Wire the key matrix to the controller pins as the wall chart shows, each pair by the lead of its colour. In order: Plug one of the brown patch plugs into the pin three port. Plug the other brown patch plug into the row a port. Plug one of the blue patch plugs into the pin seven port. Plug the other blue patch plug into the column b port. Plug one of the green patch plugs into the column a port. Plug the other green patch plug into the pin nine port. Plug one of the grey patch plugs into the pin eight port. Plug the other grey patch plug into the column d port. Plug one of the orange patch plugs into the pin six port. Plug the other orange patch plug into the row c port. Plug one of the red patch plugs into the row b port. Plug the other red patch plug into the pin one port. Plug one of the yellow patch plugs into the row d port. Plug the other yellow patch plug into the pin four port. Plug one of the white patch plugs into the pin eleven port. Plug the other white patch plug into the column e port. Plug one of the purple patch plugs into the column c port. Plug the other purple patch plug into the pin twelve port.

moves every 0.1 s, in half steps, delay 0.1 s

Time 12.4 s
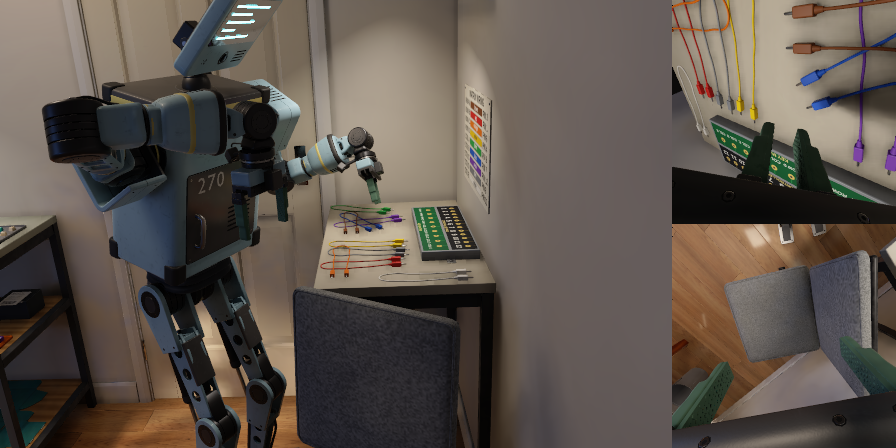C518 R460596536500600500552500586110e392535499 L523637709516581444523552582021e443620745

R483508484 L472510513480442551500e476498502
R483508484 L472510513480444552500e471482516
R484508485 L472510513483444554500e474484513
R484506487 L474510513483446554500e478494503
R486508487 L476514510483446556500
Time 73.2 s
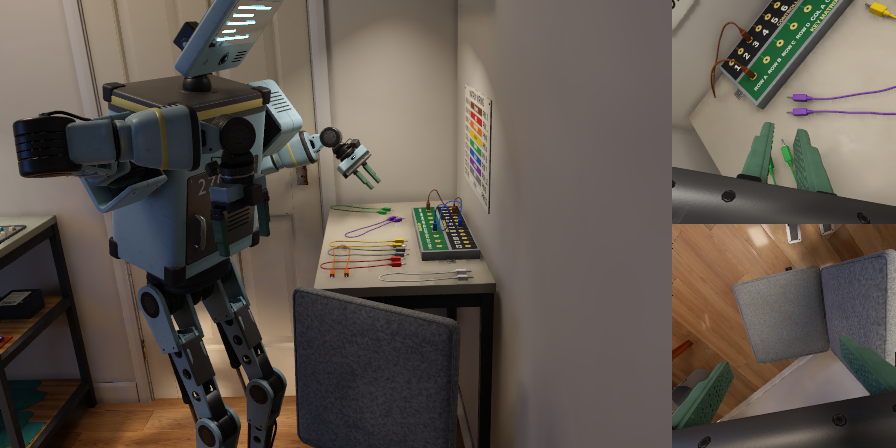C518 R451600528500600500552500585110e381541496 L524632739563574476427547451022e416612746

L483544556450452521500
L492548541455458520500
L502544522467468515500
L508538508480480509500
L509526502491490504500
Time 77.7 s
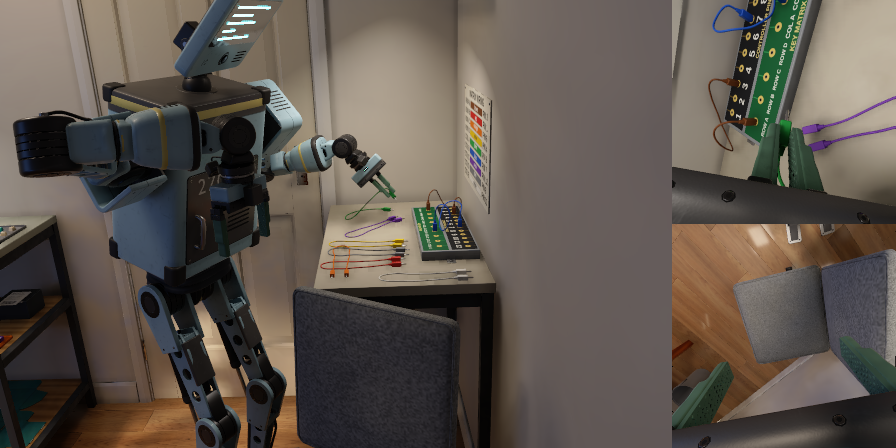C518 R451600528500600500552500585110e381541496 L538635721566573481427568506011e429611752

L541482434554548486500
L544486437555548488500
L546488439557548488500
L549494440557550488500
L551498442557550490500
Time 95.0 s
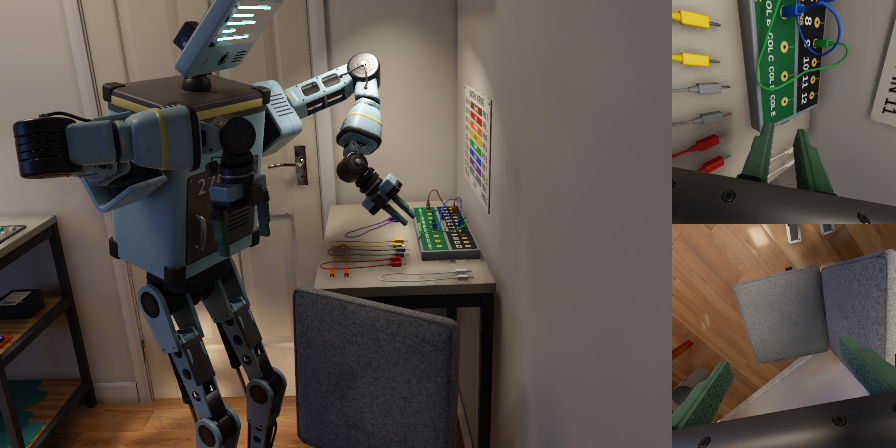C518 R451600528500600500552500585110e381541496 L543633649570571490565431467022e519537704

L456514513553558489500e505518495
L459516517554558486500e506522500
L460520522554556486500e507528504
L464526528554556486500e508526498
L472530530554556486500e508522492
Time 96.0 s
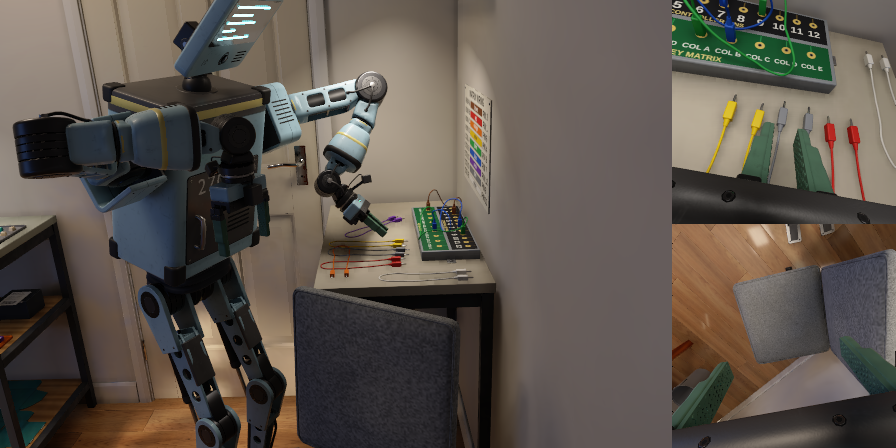C518 R451600528500600500552500586110e381541496 L528646660573567485482498402022e522549704

L502506500
hold
hold
L517508496498498500500
L534516489498496500500
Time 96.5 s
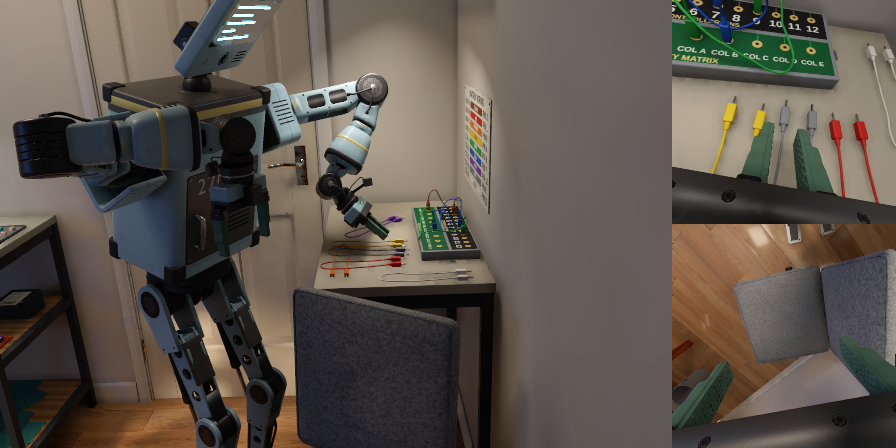C518 R451600528500600500552500585110e381541496 L529647660573567485479500402022e522550703

L538524486500494500500
L534530487500494500500
L525532492500496500500
L515528494500498500500
L506522499
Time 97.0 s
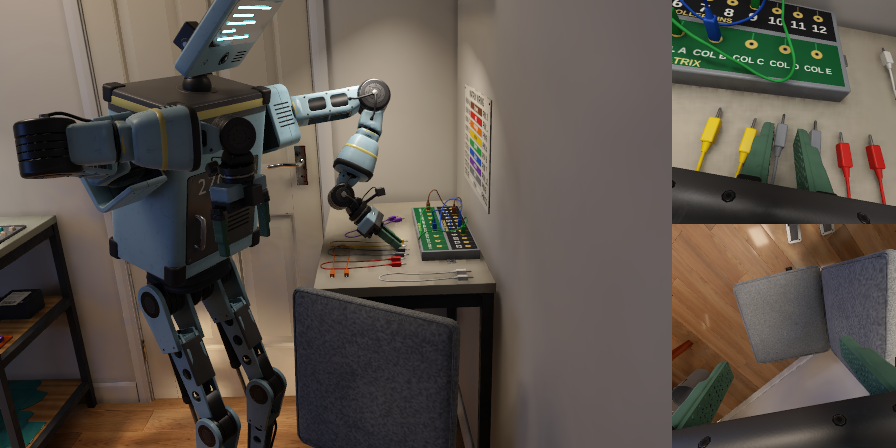C518 R451600528500600500552500585110e381541496 L537655658573567488484500401022e524554699

L502514500
L500508500
L500506500500500500478
hold
hold
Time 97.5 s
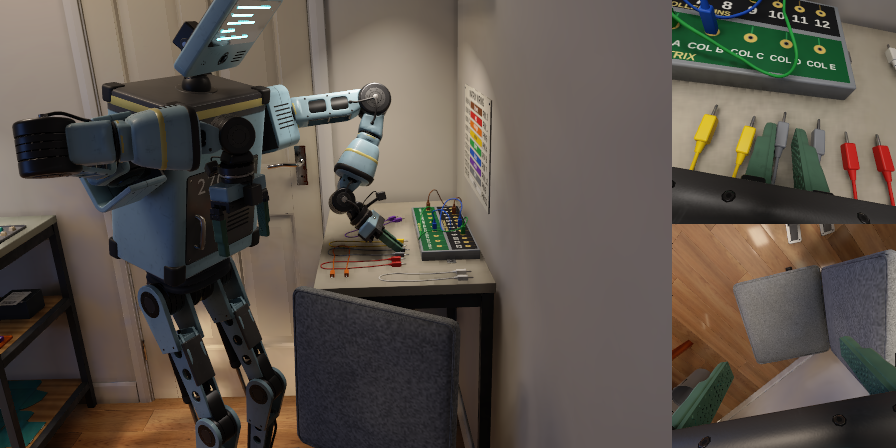C518 R451600528500600500552500585110e381541496 L538657657574566488484500401012e524557698

hold
hold
hold
L500488502499498502500
L499466502497496505500
L499442502486488510500
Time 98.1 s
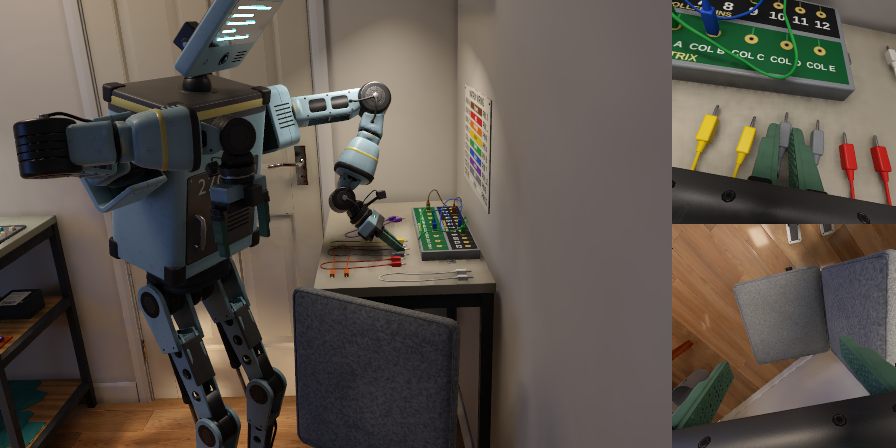C518 R452600528500600500552500586110e381541496 L538655657573567488485499401011e524556698

L497428505475476515500
L495422505466466521500
L493420504461460526500
L491424504459458527500
L489428505459456527500
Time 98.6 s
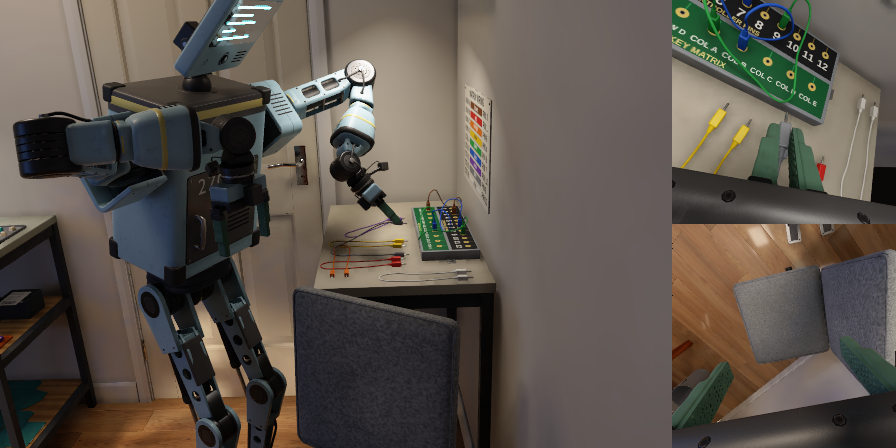C518 R451600528500600500552500586110e381541496 L536635658563576487516470406011e515542719

L487432507462452528500
L487434507464450530500
L485434508466450529500
L484434508469450531500
L482434509470448530500
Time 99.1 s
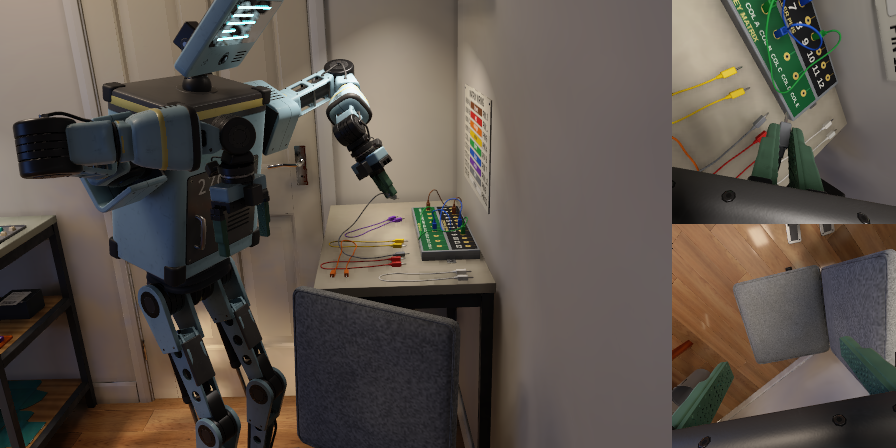C518 R451600528500600500552500585110e381541496 L532616660548586483564452440011e500541740

L478432512474446529500e475522531
L472430513477448531500e479522524
L469424514478450528500e480514519
L465416517485460522500e485510514
L460412520492472517500e486504512
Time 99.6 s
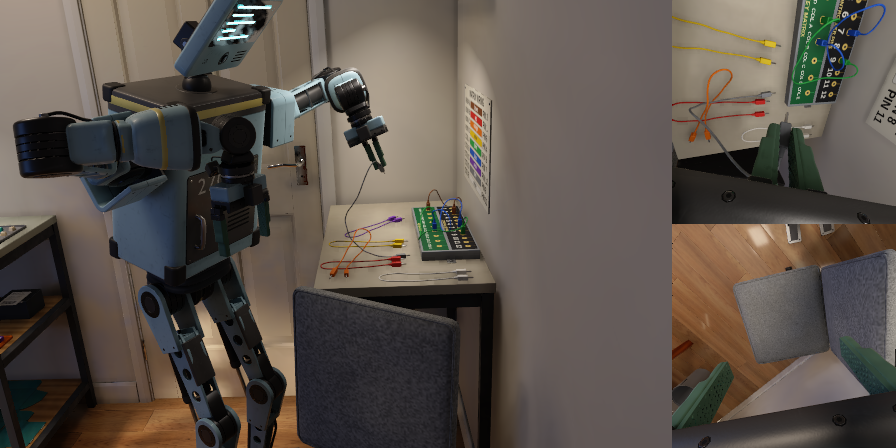C518 R451600528500600500552500586110e381541496 L525596663533593481593465489011e493547748

L456406521496484509500
L456402521
L459398519
L465398515
L472396513
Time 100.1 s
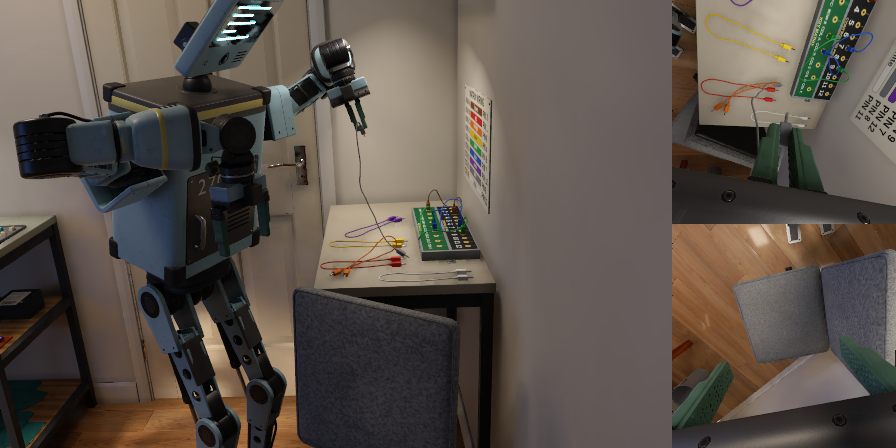C518 R451600528500600500552500585110e381541496 L513568668529594481595470499011e488543751

L480394509
L489400505
L494412501
L498432500
L500452500
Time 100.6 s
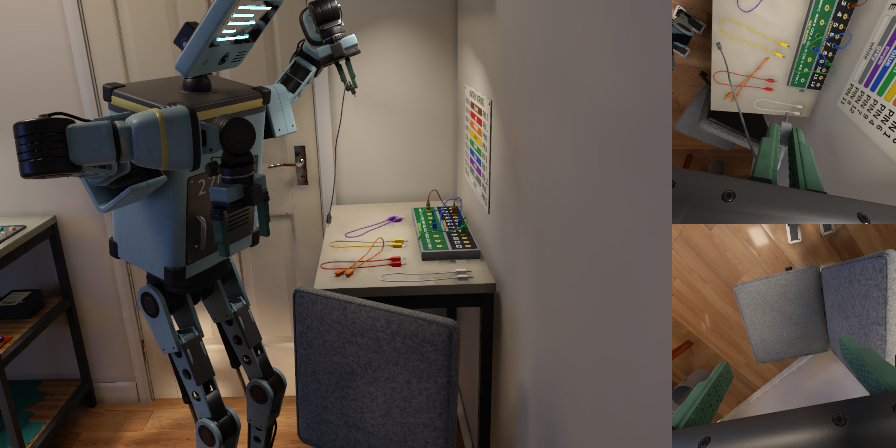C518 R451600528500600500552500585110e381541496 L509542670529594482596470499011e479525748

L502476500
hold
hold
hold
hold
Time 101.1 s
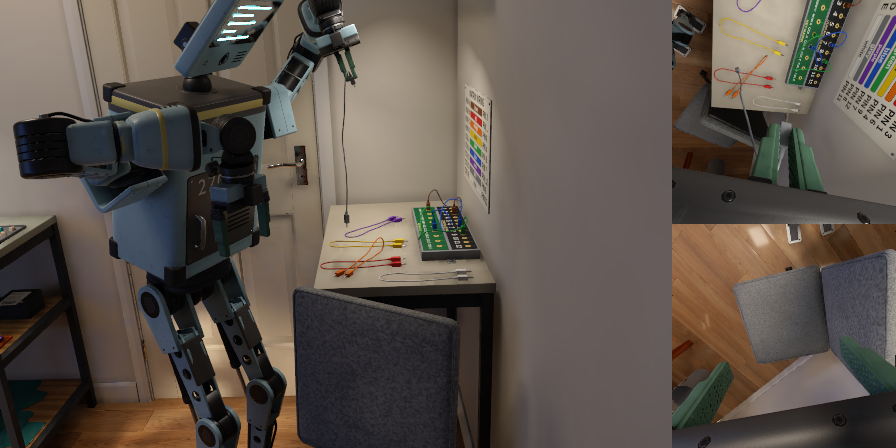C518 R451600528500600500552500586110e381541496 L509537670529594482595470499011e477521746

hold
hold
hold
hold
hold
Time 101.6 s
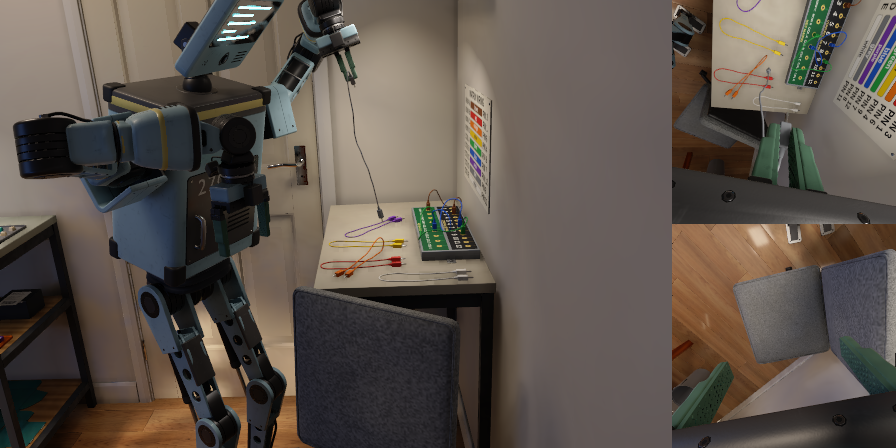C518 R451600528500600500552500586110e381541496 L509537670529594482595470499011e477521746

hold
hold
hold
hold
hold
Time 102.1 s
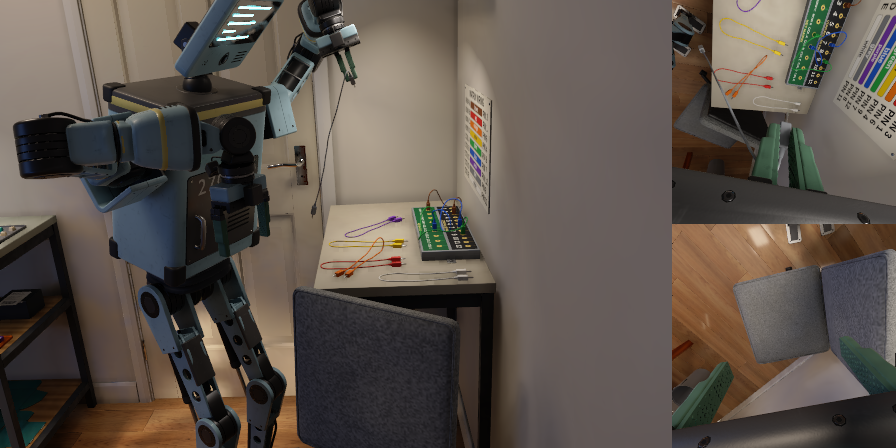C518 R451600528500600500552500585110e381541496 L509537670529594482595470499011e477521746

hold
hold
hold
hold
hold
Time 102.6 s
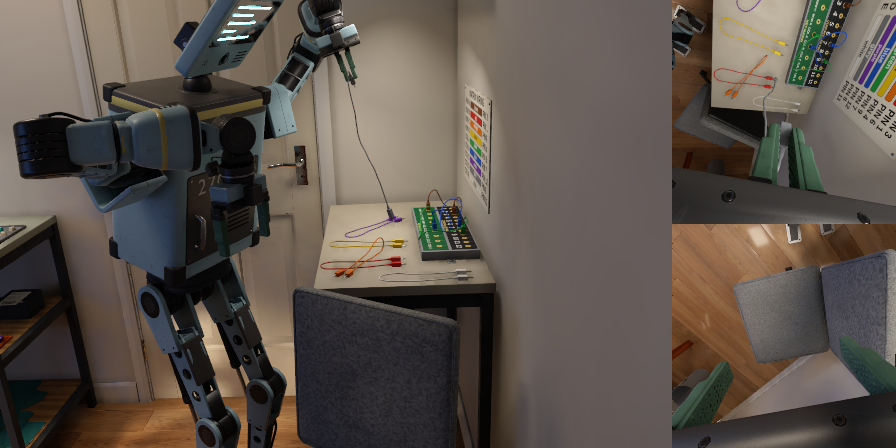C518 R451600528500600500552500585110e381541496 L509537670529594482595470499011e477521746

hold
hold
hold
hold
hold
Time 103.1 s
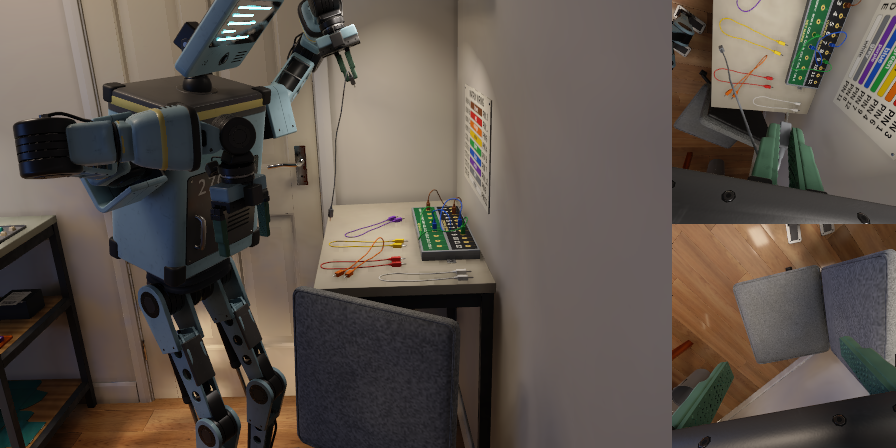C518 R451600528500600500552500585110e381541496 L509537670529594482595470499011e477521746

hold
hold
hold
hold
hold
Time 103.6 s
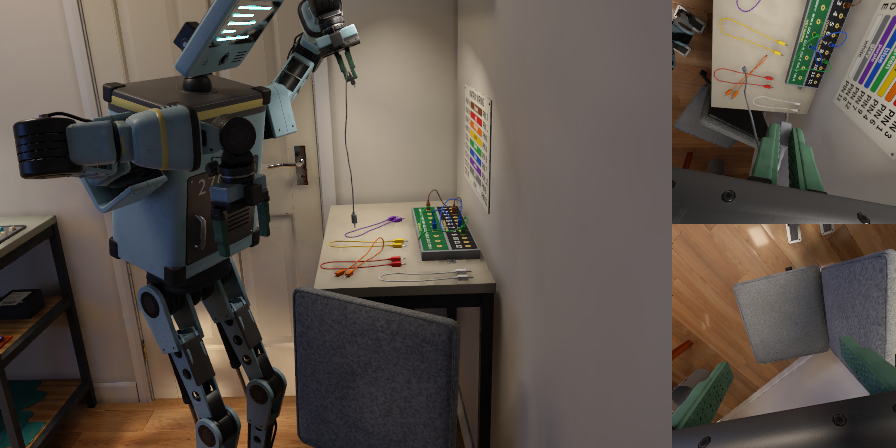C518 R451600528500600500552500585110e381541496 L509537670529594482595470499011e477521746

hold
hold
hold
hold
hold
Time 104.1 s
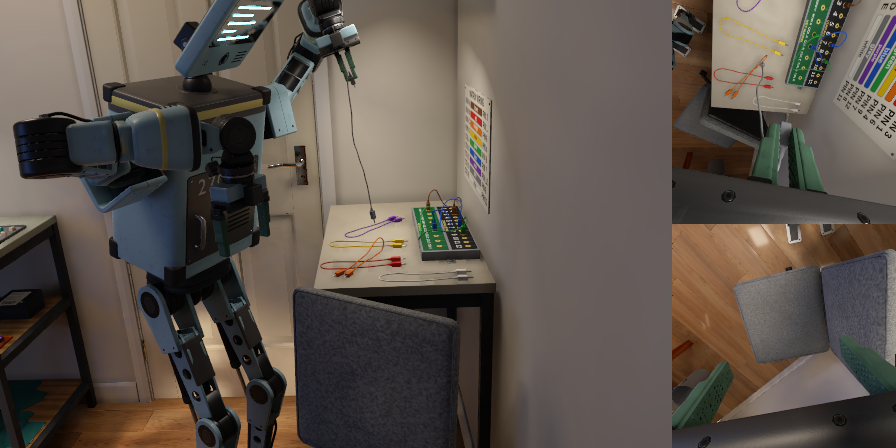C518 R451600528500600500552500586110e381541496 L509537670529594482595470499011e477521746

hold
hold
hold
hold
hold
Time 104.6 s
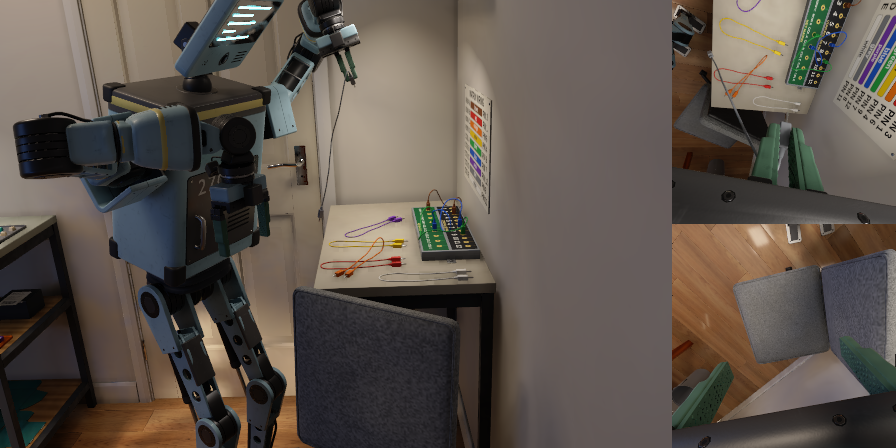C518 R451600528500600500552500585110e381541496 L509537670529594482595470499011e477521746

hold
hold
hold
hold
hold
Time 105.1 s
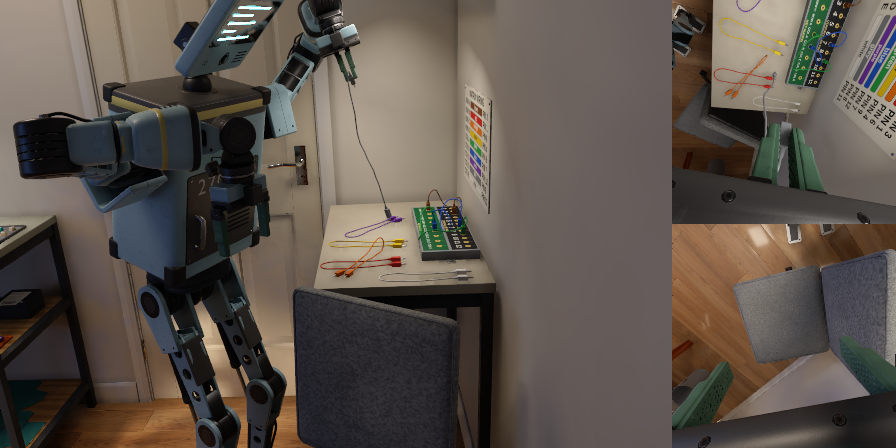C518 R451600528500600500552500585110e381541496 L509537670529594482595470499011e477521746

hold
hold
hold
hold
hold
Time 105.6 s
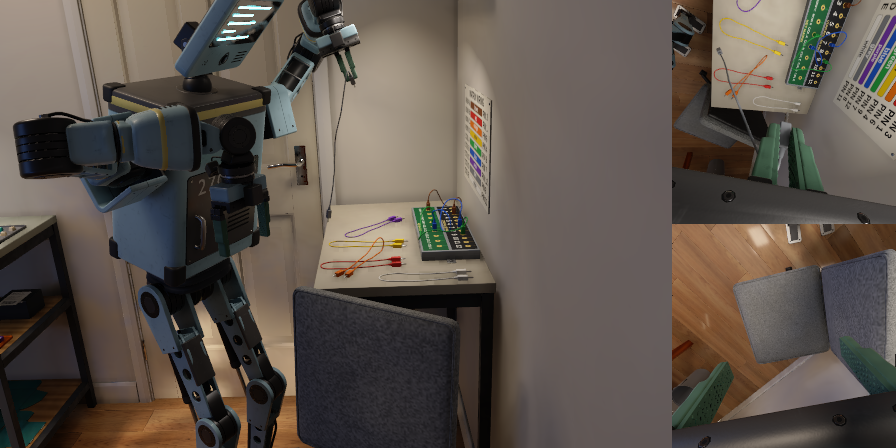C518 R451600528500600500552500585110e381541496 L509537670529594482595470499011e477521746

hold
hold
hold
hold
hold
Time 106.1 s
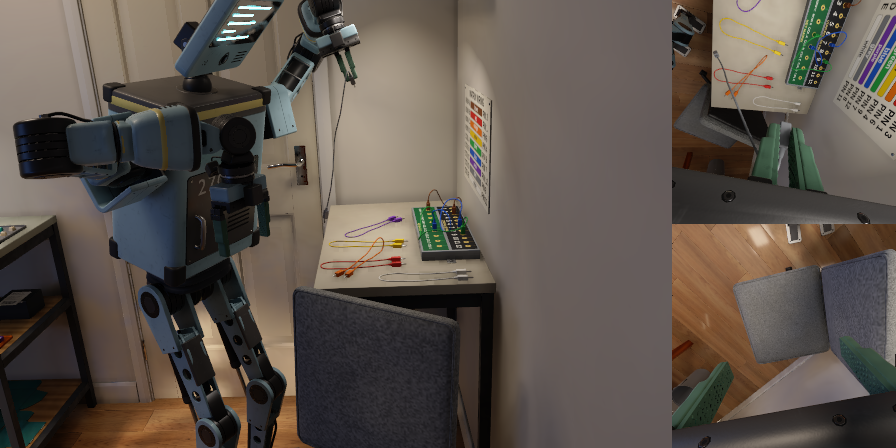C518 R451600528500600500552500585110e381541496 L509537670529594482595470499011e477521746

hold
hold
hold
hold
hold
